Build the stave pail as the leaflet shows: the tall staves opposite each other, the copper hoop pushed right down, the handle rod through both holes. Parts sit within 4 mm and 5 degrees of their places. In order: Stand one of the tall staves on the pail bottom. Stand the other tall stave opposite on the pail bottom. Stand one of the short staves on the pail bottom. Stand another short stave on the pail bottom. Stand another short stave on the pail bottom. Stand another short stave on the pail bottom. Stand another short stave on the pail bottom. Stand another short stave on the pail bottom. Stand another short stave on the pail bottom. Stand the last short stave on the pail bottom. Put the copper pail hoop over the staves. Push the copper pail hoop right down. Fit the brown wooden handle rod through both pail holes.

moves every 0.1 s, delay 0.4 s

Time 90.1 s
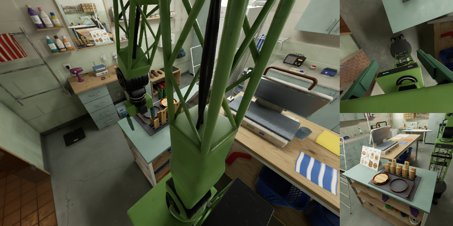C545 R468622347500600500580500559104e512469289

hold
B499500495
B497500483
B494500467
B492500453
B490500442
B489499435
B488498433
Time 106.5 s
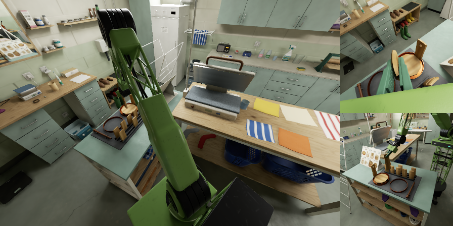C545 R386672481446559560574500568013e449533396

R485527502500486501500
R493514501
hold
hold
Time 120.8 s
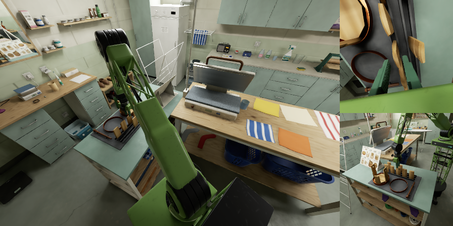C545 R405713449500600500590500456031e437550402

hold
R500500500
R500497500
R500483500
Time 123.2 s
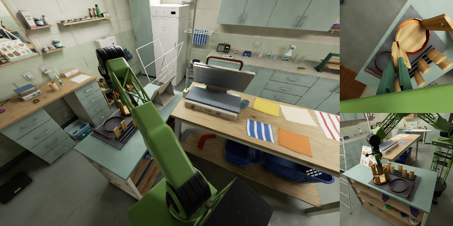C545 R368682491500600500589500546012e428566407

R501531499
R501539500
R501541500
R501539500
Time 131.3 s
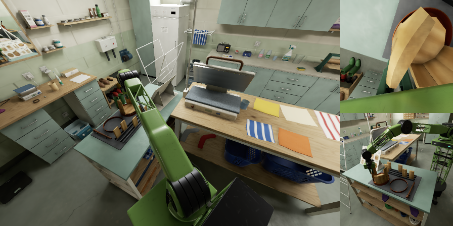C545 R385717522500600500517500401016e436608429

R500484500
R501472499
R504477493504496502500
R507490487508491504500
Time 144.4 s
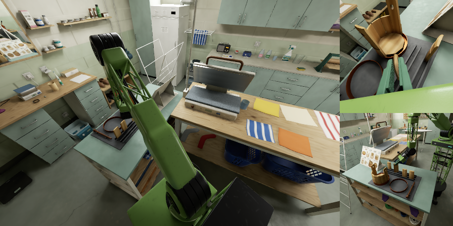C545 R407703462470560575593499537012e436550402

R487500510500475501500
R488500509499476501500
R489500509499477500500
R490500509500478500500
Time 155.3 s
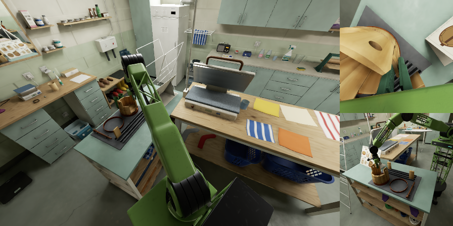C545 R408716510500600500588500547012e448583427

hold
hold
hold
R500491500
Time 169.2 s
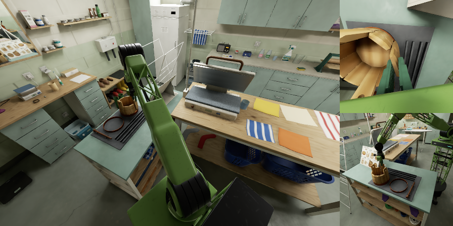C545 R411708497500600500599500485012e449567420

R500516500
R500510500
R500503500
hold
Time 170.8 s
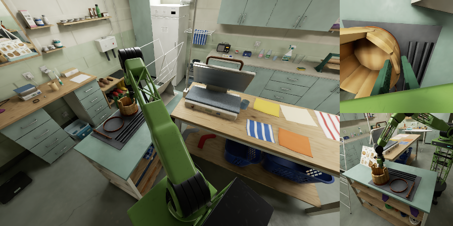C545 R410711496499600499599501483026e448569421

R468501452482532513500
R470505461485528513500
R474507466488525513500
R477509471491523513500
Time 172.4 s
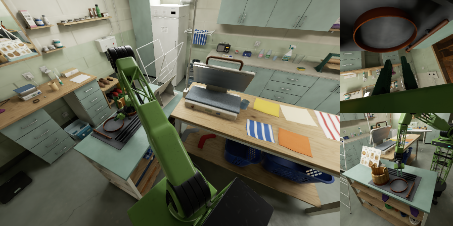C545 R369719441421561499501500400023e436570414

R489512481500501501500
R496505493
hold
hold
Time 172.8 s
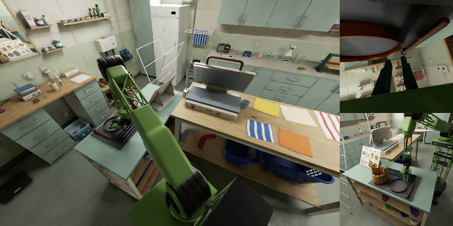C545 R359730426417555509489500401023e420580408

R495507500
R492515500
R490518501
R491515501
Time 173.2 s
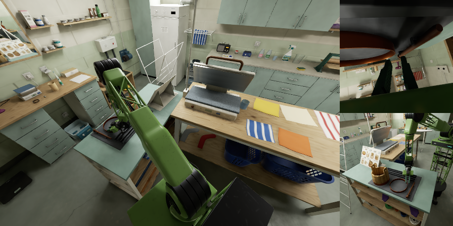C545 R358731424417554509489500401023e418581408

R494511500
R497506500500500500477
R499502500
hold
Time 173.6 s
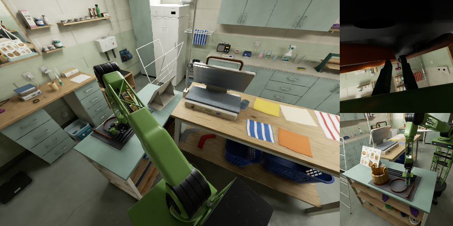C545 R354738424417555509489500401023e415588408

hold
hold
hold
R500498500
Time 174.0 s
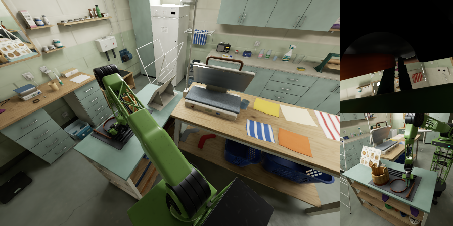C545 R353739424417554509489500401004e414590408

R500486500
R500470500
R500456499501498500500
R500449499501495500500
R501447499501495500500
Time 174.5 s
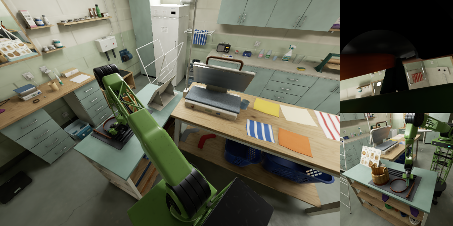C545 R353737424417555509489499401004e415588407

R501446499501495500500
R500446500501495500500
R502447503501494500500
R509452513501494501500
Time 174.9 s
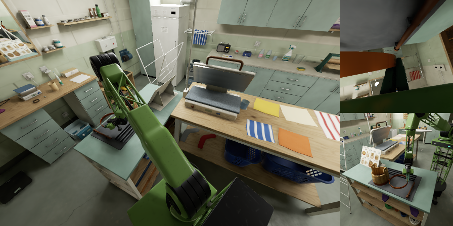C545 R353716424416555505494500400004e420568402

R516460524501494501500
R522474535501493500500
R526488541501494500500
R529497544501495501500
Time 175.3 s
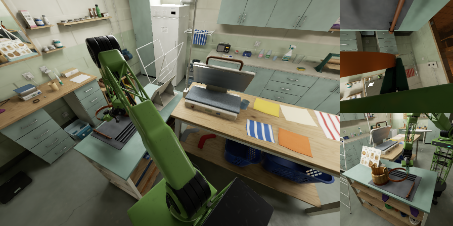C545 R355693426416554499502501400004e430549397

R529500545501495501500
R529501545502496500500
R528501545502496500500
R528500544501496500500
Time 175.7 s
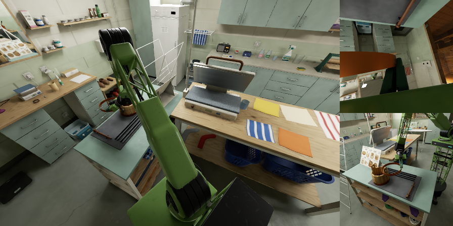C545 R366686443416554491512501401004e445547405

R528501543501496500500
R525501538502497501500
R519500529501497501500
R510500516
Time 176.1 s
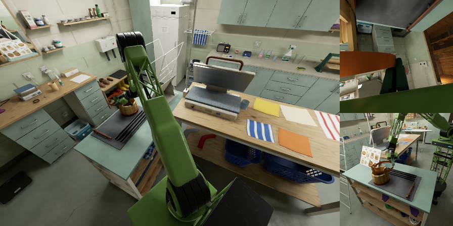C545 R379687462417554485519502402004e457554416

R503499505501500500500
R500499500
hold
R500501501
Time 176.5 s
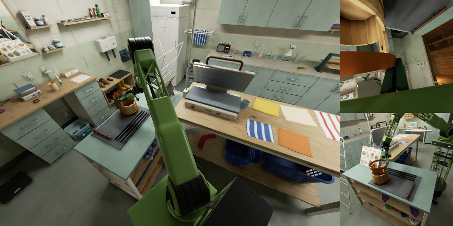C545 R387687475418554481524502403004e464560422

R499506500503500500500
R499512501504500500500
R499519501
R500524501
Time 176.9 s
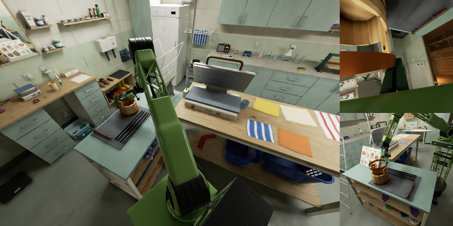C545 R388687475418554482523503403004e464560422

R500529500
R500531500
R500527500
R500519500
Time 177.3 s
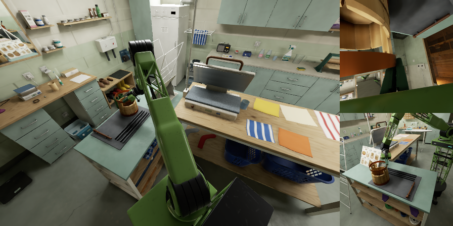C545 R387695476418555483524506403004e463565425

R501510500
hold
hold
hold
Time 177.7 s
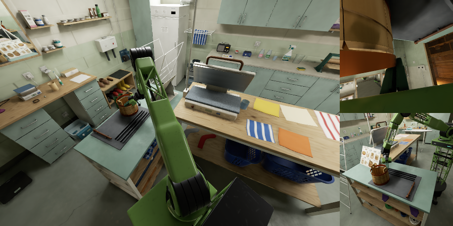C545 R387707475418555483524506403004e461574429

R500500500501500500510
hold
hold
hold
R502498504498500500514
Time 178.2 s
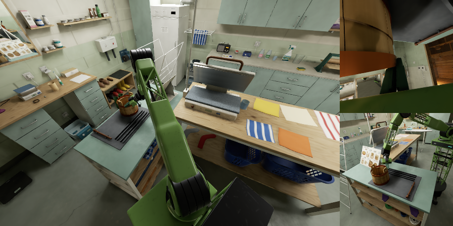C545 R387708476418555484523506403004e461575429

R505495511494500499500
R505499513494500499500
R502507507
R500513501
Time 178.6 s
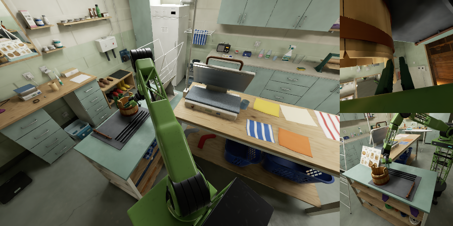C545 R387707476418555484523506403018e461575429

R500513500
R501510500
R501505500
hold
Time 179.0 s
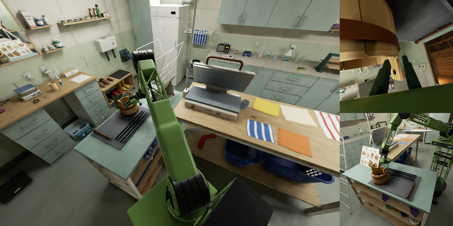C545 R389709480419555480524500403030e463579431

hold
R500489500
R499474499500500499500
R493460495501504494500
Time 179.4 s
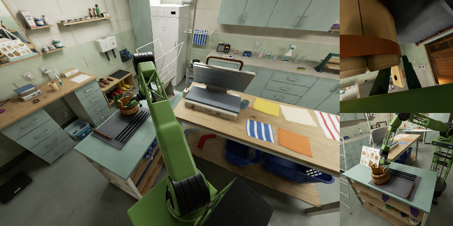C545 R389712480418554480523500403030e463581432

R485454490503508488503
R475458482503511483500
R469469477502513481505
R463490473502514480500
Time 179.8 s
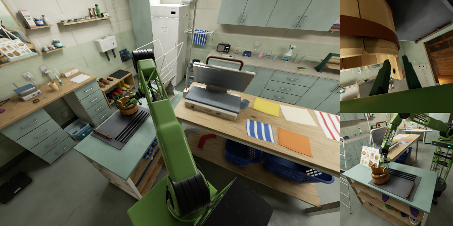C545 R388702479420557483521499402030e462571427

R460508469501513481500
R460523469500512483500
R463530471499510485503
R469529475499508488500
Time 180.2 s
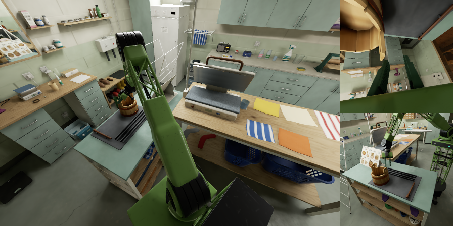C545 R375689470437577498502500400035e448548408

R474524478499507490500
R477522480499507490500
R477522480499506491500
R477522481498506492500
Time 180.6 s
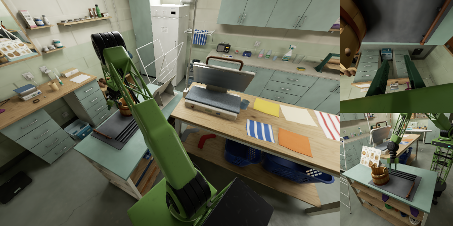C545 R359700457456589506487499401038e429551398

R478522481498506491503
R476522480498507491500
R476522478498507491500
R475524476497507490500
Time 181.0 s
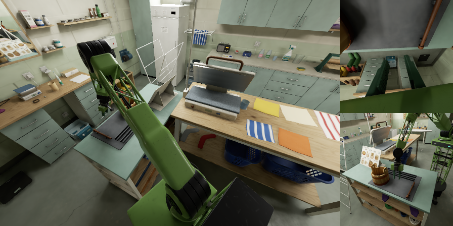C545 R348710448469595507477500403038e416558392

R469528473496508489500
R466531471496509489500
R471527474496508490500
R480519481497506492500
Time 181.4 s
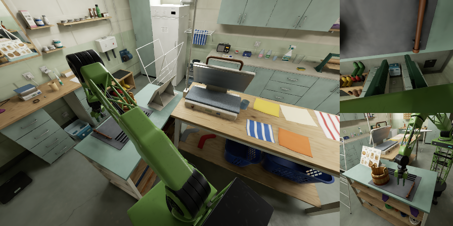C545 R337720438484599505467500406041e402568385

R490509490498503496500
R497503497
hold
hold
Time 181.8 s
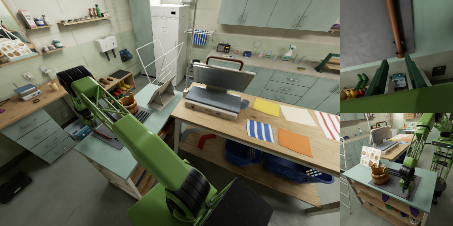C545 R325731427500600501456500410041e388584379

hold
R500509500
R499519500
R499522500
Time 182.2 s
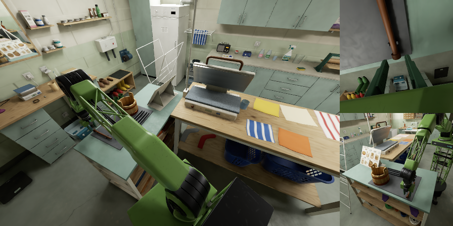C545 R324732427500600500456500410041e388585379

R500517500
R500511500
R500507500500500500460
R500503500
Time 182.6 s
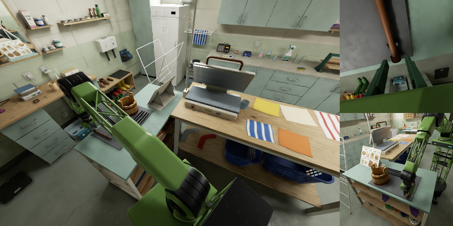C545 R324739427500600500456500410041e386590379

hold
hold
R500498500
R500486500
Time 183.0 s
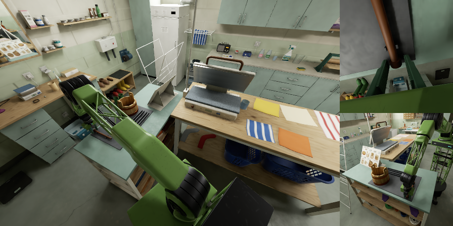C545 R324742427500600500456500410028e386593380

R501475500500498500500
R508473500500487500500
R516478501500476500500
R519479502500472500500
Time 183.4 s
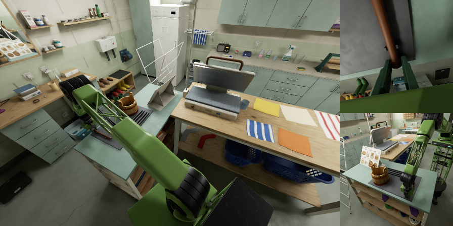C545 R324740427500600500456500410025e386591380

R519479502500471500500
R519480501500471499500
R519480501500471499500
R519480500500471500500
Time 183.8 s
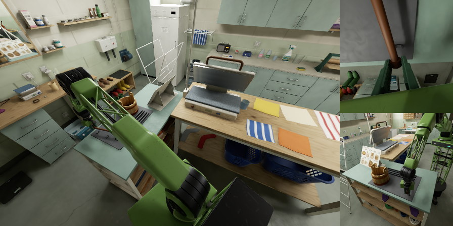C545 R330729427499600500485500401025e391579379

R518479501500471500500
R519480501500471499500
R519480501499471499500
R519480501499471500500
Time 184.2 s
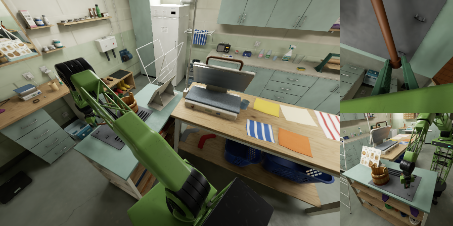C545 R338720427499600500530501405025e397569379

R519480501500472500500
R518480501500472499500
R516482501500474499500
R510489501500485500500
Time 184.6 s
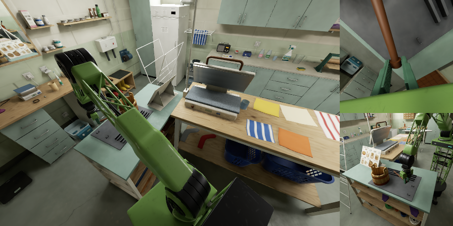C545 R346711428499600500569500428025e403559379

hold
hold
hold
R503500505
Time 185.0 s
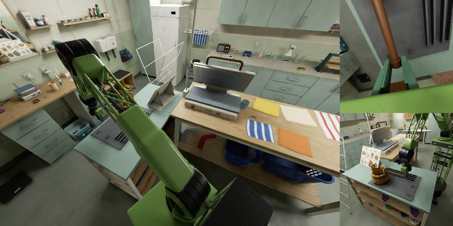C545 R353704428499600500590500456025e408551379

R505501510
R506501513
R507500515
R510500520
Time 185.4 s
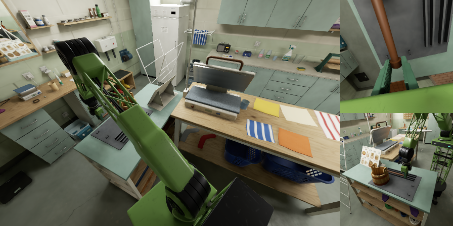C545 R354704429500600500590500456025e409551379

R513500526
R515500532501500500500
R517500535
R518500537
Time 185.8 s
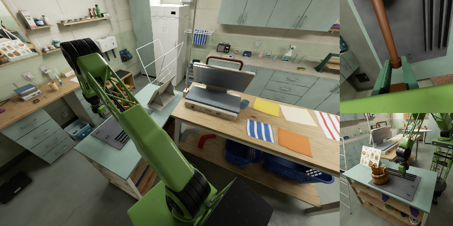C545 R357704436500600500590500456025e411553384

R518500538
R518500537
R518500536
R515500531
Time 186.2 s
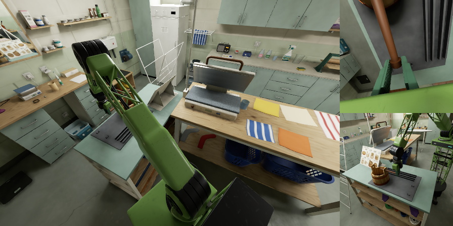C545 R364704451500600500590500456025e418556392

R512500525
R509500520
R508500517
R507500514
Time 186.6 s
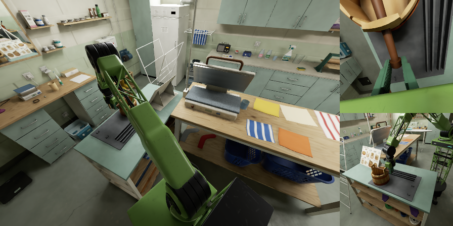C545 R372704467500600500590500456025e424561400

R506500513
R504500509
hold
hold
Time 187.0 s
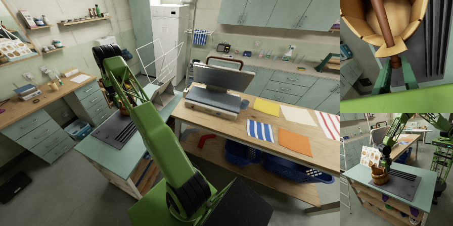C545 R376704474500600500590500456025e427564405

hold
R500500499
R499500498
R499499498
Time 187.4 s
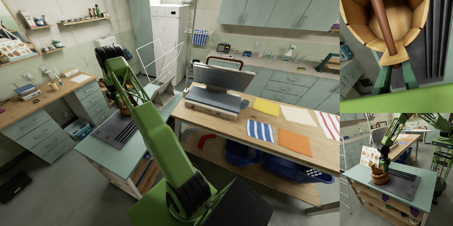C545 R377704477500600500590500456025e428564406

R500500499500500500517
R500500500
hold
hold
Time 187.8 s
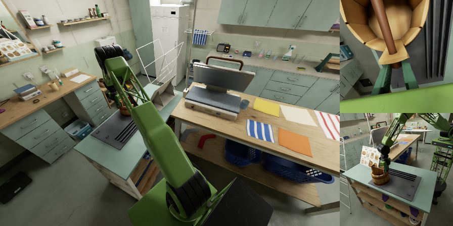C545 R377704476500600500590500456025e428564405

R499499497500500500509
R493495484
R485489469500500500514
R480475461
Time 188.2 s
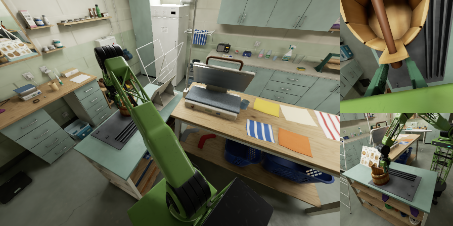C545 R377704476500600500590500456042e427564405

R481465461500500499512
R485465467
R488473475499500500500
R494486487
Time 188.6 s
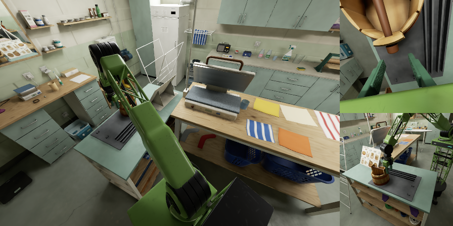C545 R371698465500600501590501456063e424556398

hold
hold
hold
hold
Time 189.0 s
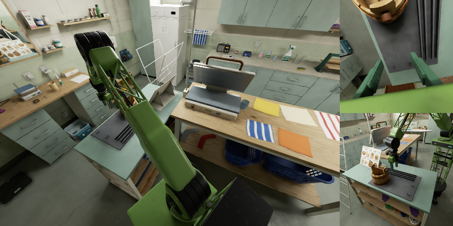C545 R366686454500600501590500456070e423546388

R500500500
hold
hold
hold
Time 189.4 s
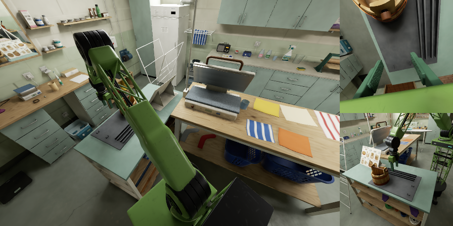C545 R366686454500600500590500456070e423546389

hold
hold
hold
hold
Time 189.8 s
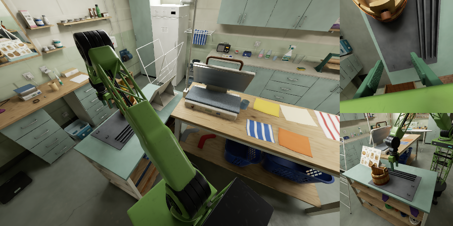C545 R366686454500600500590500456070e423546388

hold
